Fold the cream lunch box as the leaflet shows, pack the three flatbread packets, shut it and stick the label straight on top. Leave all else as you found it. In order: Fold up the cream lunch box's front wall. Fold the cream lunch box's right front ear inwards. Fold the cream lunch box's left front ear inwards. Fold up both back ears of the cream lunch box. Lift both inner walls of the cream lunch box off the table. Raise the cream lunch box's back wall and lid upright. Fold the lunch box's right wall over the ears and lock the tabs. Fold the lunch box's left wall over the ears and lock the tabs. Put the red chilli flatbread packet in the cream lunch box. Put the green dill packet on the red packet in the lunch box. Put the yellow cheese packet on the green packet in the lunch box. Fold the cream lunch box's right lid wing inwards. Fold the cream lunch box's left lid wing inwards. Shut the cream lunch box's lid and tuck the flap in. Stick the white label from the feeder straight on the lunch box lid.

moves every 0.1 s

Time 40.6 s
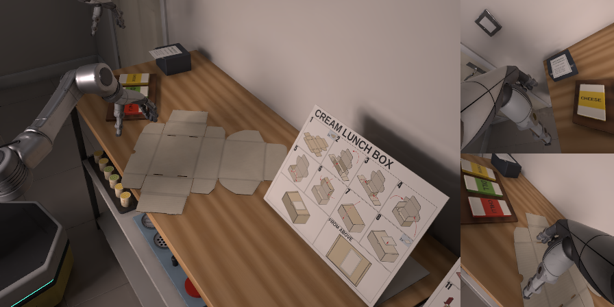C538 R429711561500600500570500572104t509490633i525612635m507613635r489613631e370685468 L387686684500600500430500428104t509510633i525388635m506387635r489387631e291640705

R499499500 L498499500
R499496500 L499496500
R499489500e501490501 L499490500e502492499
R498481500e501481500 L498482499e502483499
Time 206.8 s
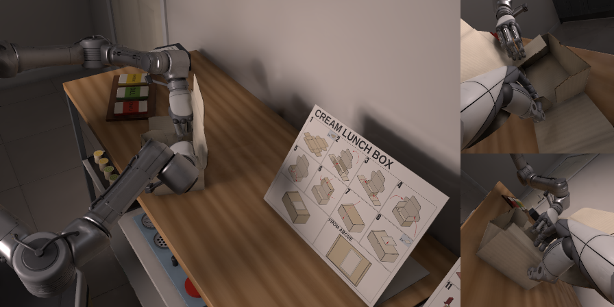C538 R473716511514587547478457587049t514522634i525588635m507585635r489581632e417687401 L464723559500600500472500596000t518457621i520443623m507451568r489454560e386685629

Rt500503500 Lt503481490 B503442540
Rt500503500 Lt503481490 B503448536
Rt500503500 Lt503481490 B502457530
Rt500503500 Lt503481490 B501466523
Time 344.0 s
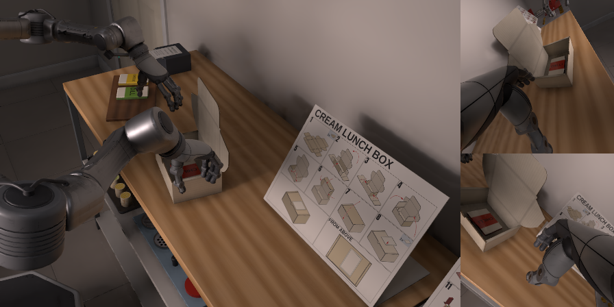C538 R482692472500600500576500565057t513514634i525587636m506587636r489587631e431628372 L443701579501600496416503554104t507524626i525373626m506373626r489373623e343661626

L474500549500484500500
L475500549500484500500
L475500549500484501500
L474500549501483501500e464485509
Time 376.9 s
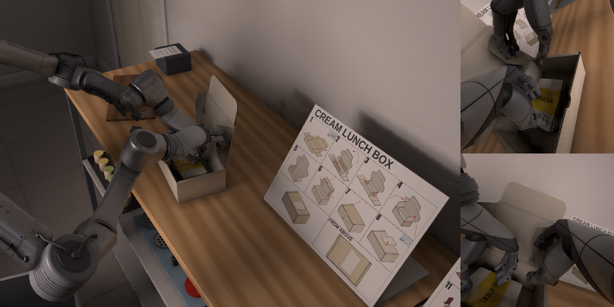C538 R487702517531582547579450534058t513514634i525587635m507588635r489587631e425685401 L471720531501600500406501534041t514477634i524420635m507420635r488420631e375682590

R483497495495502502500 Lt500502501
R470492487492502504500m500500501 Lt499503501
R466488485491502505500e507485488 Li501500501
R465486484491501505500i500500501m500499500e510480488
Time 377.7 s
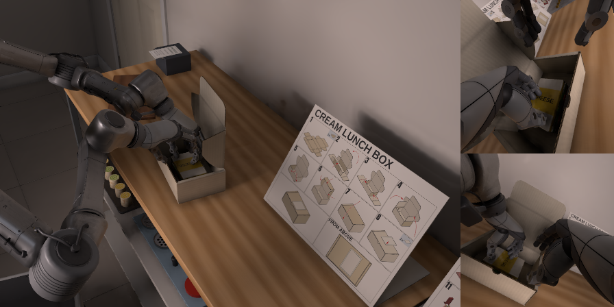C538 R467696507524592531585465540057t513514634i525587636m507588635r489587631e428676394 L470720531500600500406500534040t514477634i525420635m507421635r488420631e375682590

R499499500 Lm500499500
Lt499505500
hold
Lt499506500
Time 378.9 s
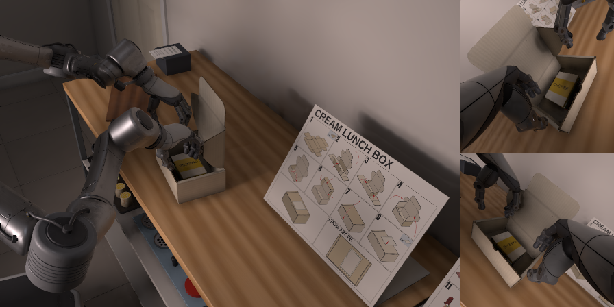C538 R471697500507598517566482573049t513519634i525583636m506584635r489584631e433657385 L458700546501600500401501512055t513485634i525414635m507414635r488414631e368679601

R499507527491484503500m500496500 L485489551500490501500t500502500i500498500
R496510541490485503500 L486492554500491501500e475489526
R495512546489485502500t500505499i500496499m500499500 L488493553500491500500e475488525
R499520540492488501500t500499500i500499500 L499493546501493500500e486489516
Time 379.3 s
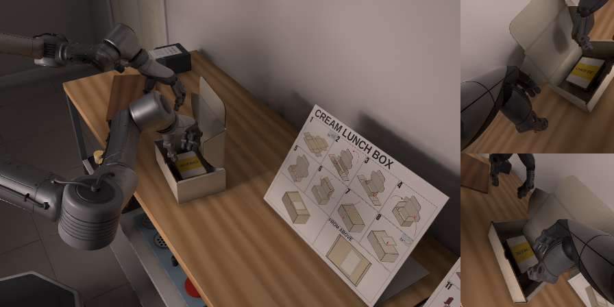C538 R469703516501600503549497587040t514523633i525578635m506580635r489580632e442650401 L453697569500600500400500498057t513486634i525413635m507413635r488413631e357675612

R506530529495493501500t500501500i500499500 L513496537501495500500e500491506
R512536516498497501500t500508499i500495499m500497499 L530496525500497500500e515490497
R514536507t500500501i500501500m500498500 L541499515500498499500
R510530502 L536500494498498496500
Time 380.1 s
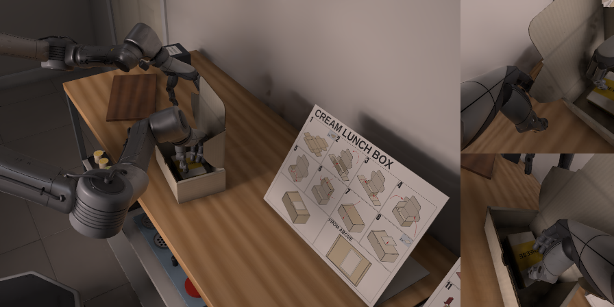C538 R475720524500600500545500590040t514523634i525578635m506579635r489580632e443658415 L470697570508600494401507491057t513486634i525413635m507413635r488413631e364675607

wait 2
R499507498
L500499499
Rm500501500 L501500498
Ri500502500
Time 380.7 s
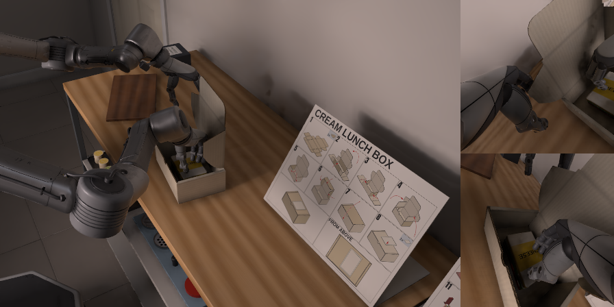C538 R475720524500600500545500589040t514522634i525578635m506578635r489580632e443658415 L471697570508600494401507491057t513486634i525413635m507413635r488413631e365676606

hold
Ri500502501
Ri500502501m500501501
L495499499499500499500
L485500495497499495500
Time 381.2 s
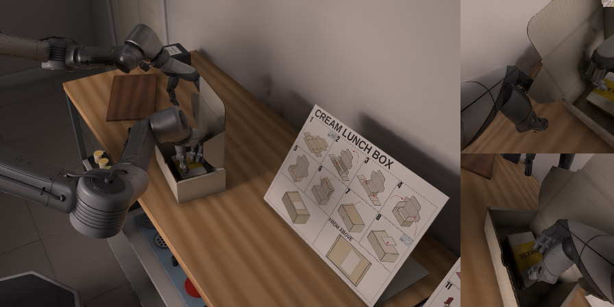C538 R475720524500600500545500589040t514522634i525578635m506579635r489580632e443658415 L470697570508599493401507491057t513486634i525413635m507413635r488413631e364676607

Ri500503501 L476501492495497491500
L474504490494497487500
L477506488494497485500
Ri501504500 L481507484495497483500
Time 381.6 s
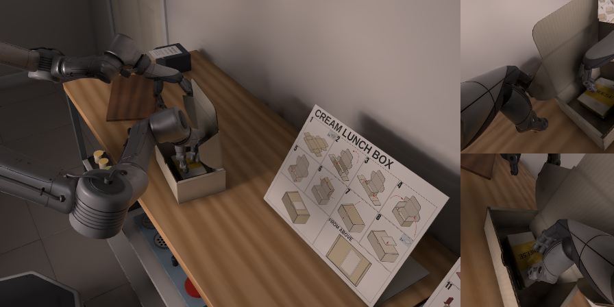C538 R475720524500600501545499590040t514523634i525578636m506579635r489578631e443658415 L462699566526596487404524485059t513486634i525410635m507413635r488413631e350688606

L485507479495497483500i500504500
Rt500500501 L489506474496497484500i501505500
L495505471497496486500i501505500
Rr499502500 L502504469498496488500i501505500e494529464
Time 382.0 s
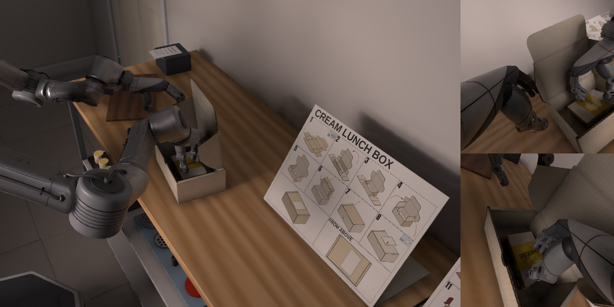C538 R475719524500600500545500590041t514523634i525581635m506579636r489578631e443658415 L458700556547587484413544478058t513486634i524412635m507412635r488413631e339703595

Rr499503500e500501501 L509504470498495492500i501504500
Ri499500500m501500500 L516503473499494496500
L521501478500495498500
Ri499499500 L524499485501497499500
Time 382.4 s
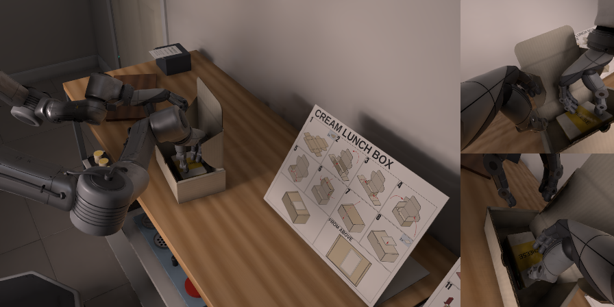C538 R475719524500600500545500590041t514523635i525581635m507579635r488581631e444657416 L464701546555582487418550471056t513486634i525416635m507413635r488413631e344710581

Rr501499500 L525499492501498500500i501498500
Ri500498500 L525501497500499500500i501497500
Rm499501500 L523503500i501497500
Rt500500499 L521505502i500498500
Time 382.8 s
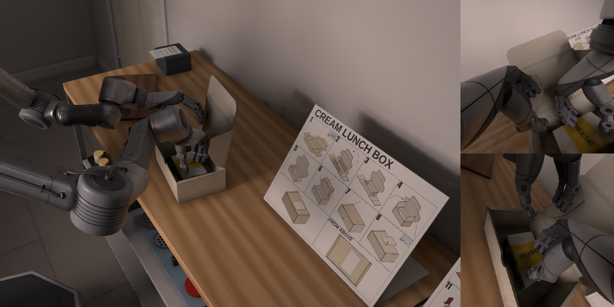C538 R475719524500600500545500589041t514522635i525581636m507579635r489580631e444657416 L474702544555582488419550469056t513486634i526414635m506414635r488413631e353708576

Ri500497500 L512505501500500501500
L492499496502499504500i499499500e503497502
Ri500499500 L474494490503498507500m500498501e498499503
Rt500505500i500497500m500499500 L465490488503498508500e498500502
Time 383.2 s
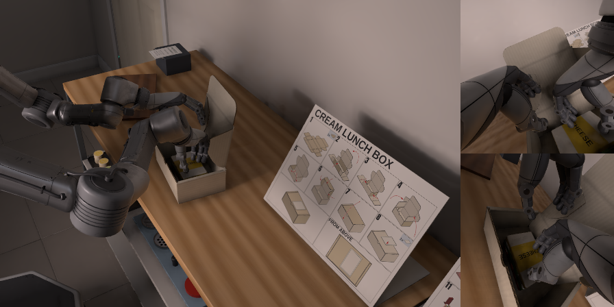C538 R475720524500600501545499589042t514522634i525580635m506579635r489580631e444657415 L473702543552585491417547469057t513486634i525413635m506413635r488413631e354708576

Rt501510499i500495499m500497499 L463488488503499510500
Rt501515498i499492499m500496499 L463485489503500511500
Rt501514498 L468486491502501511500m500501499
Rt501510498m500499500 L481492496
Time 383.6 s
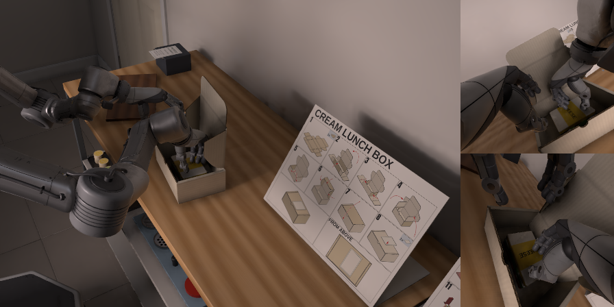C538 R475720523500600500545500589029t515529633i524574635m506576634r489580631e444657415 L457697538540591494412536470058t513486634i525413635m506412636r488413631e354708576

Rt499501500i501500500m500501500 L493497500501500503500
Rt498495501i501503501m500502501
Rt498494502 L499499499
Rt498493502i500505501
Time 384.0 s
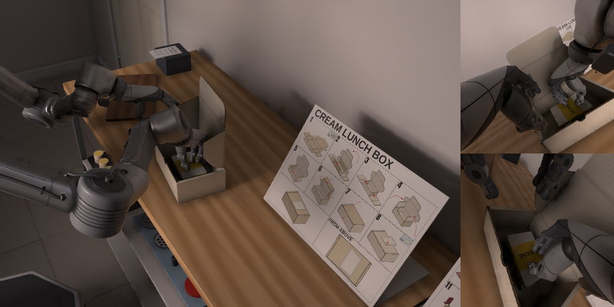C538 R475720524500600501545499589025t516533632i524572634m506576634r489580631e443658415 L456696538538592495411534470057t513486634i525413635m506413635r488413631e355707576

Rt498492502m500502501
hold
Rm500502501
R495498496 L502491499501499501500t500502500i500498500m500498500r500497500
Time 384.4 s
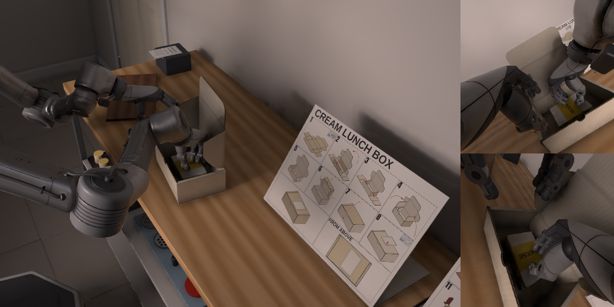C538 R475720524500600500545500589029t515531633i524575635m506576635r489580631e444657415 L456696538537593495411534470057t513486634i525413635m506413635r488413631e355707576

R487479491t499492501r500499500 L505472495503497503500e531484495
R481461486 L508455492505495505500e548473489
R478452482r500499500 L508448490505494506500e553466484
R480456476500499500500t500501500i501499500m500498500r500497500 L508449490505494506500e552462484
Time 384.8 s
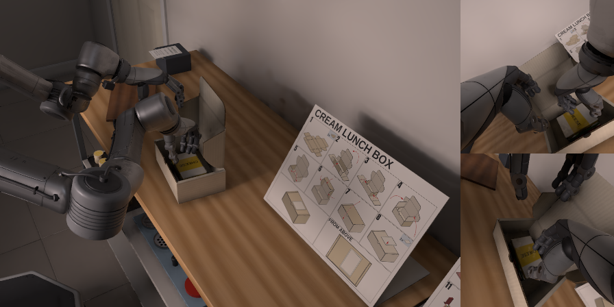C538 R468705518500600501545499589037t514524634i524577635m506578635r489579631e444651408 L459678535531595502411530466061t512488634i525411635m506411635r488410631e371698572

R485462468499497500500t500506499i500499500 L509450490506495506500e551453493
R491470460499495501500t500500501i500501501m500499500r500499500 L515456490505496506500t500499500i500501500r501501500e546448499
R495474455500493501500t500502500i500499500m500499500r500499500 L524464490503497504500e538449501
R500478456500490501500t500508498i500494499m500496499 L533475493501498503500t500498500r500502500e529458497
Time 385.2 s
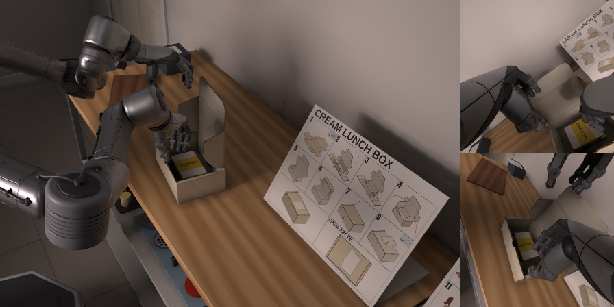C538 R465693501501600501537499593034t515526634i525576635m506576635r489577631e441639392 L468662531523597510411525462060t512487634i525411635m506411635r489411631e390678570

R509482460499487501500t500499500i500498500m500499500 L540484499500499502500t500493500i500503500m500502500e521468494
R516485464499484501500t500498500m500501500 L544491507499500502500t500499500i500501500m500500501
R520488467500483500500t499495501 L546496515498500502500m500501500
R523488469500482500500i500501500 L537499516
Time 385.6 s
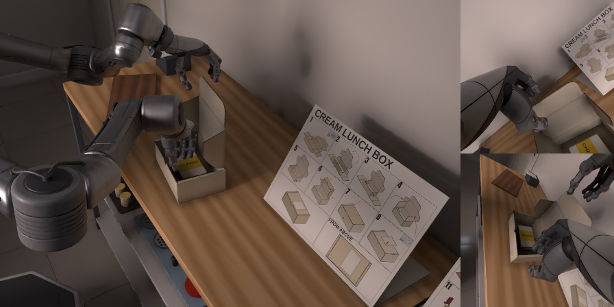C538 R472688486501600500515500599033t515526634i525575636m506576635r489576631e436627381 L486659534518598509410520461056t513485634i525413635m506412635r488412631e398665567

R525488472499482500500 L519500510m500501500
R529488481499482500500
R534490493500482500500
R540492504500482501500
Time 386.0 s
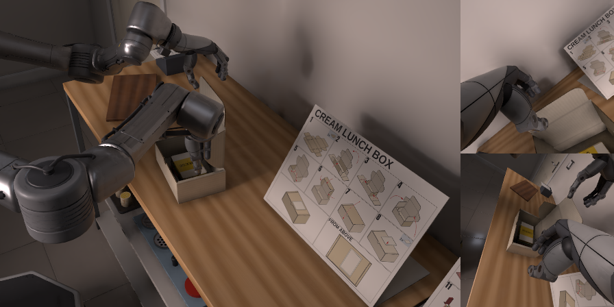C538 R486684479500600501488499599034t515526634i525575635m506576635r489576631e438625383 L489659536519598509410521461057t513486634i525413635m506413635r488412631e399664567

R544494511499482500500
R545495517499485500500
R544496522499490500500
R541496525499495499500
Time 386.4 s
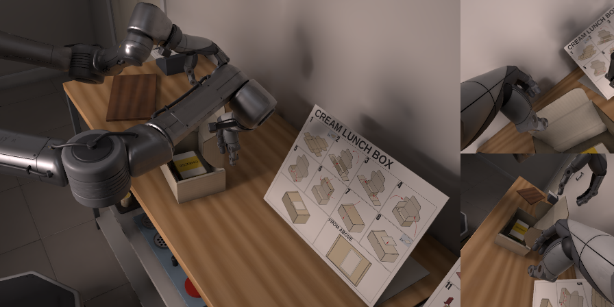C538 R505682487499600501469499595034t515526634i525575635m506576635r489576631e447630406 L490659536519598509410521461057t513486634i525413635m506413635r488412631e399664568

R536497525
R533498524
R520499516
R506500507
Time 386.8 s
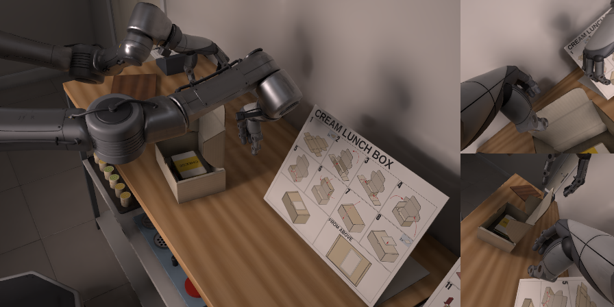C538 R517682495499600501468499595034t515526634i525575635m506576635r489576631e450628434 L489659536519598508410521461057t513486634i525413635m506413635r488412631e399664567

hold
hold
hold
hold
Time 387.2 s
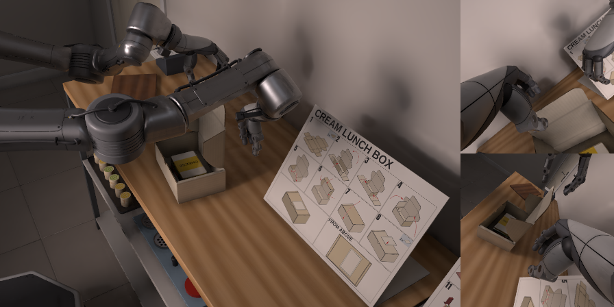C538 R517682495500600500469500595034t515526634i525575635m506576635r489576631e450628434 L489659536519598509410521461057t513486634i525413635m506413635r488412631e399664567

R497499501 L498499502
R495499501 L498499503
hold
hold
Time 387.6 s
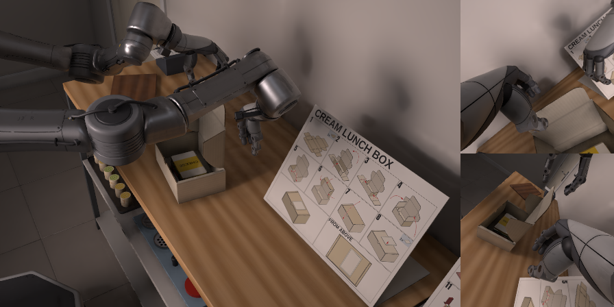C538 R517682495500600500469500595034t515526634i525575635m506576635r489576631e450629433 L489659536519598509410521461057t513486634i525413635m506413635r488412631e399664568

L498499500
hold
L498500501t500498500i500502500m500503500r500502500
L498504501t501495500i500505500m500505500r500505500
L499508501500500499500m500505500
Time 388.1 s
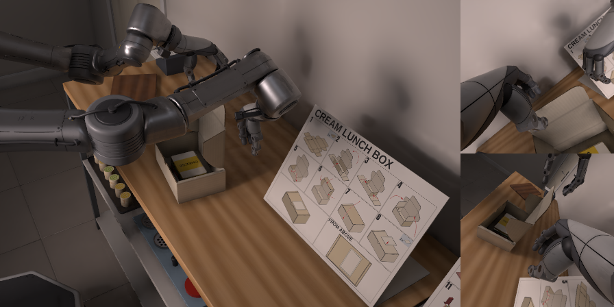C538 R517682495500600500469500595034t515526634i525575635m506576635r489576631e450629433 L489660536519598509410521461051t513483634i525416635m506416635r488415631e398665568

L499510501t501496500i500505500m500505500r500505500
L499510501501500499500t501496500i500505500m500505500r500505500
L498510502501500499500i500505500m500505500r500505500
L498510502t500497500i500505500m500505500r500505500
